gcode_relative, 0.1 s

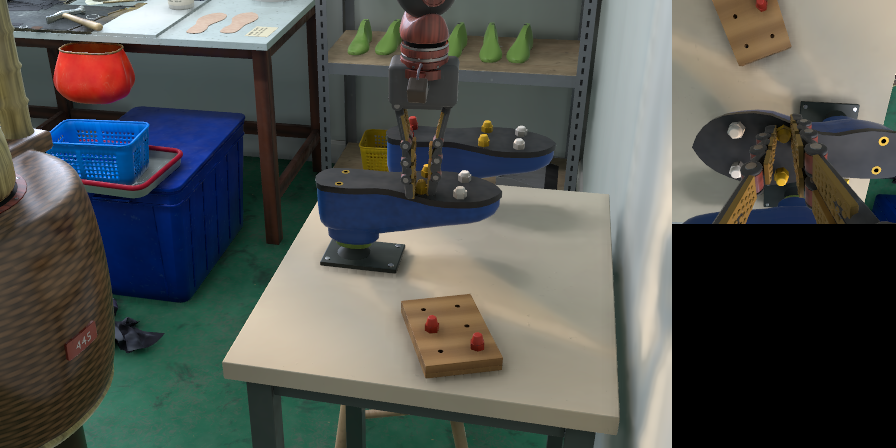R 559 353 155, 0 0 -100, -97 -25 0, 16. Camera 907 -718 697, -36 80 -48, 92 40 -3

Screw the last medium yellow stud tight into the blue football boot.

G91 G1 X0.0 Y0.0 Z0.0 A0.0 B0.0 C-11.4 S0.3
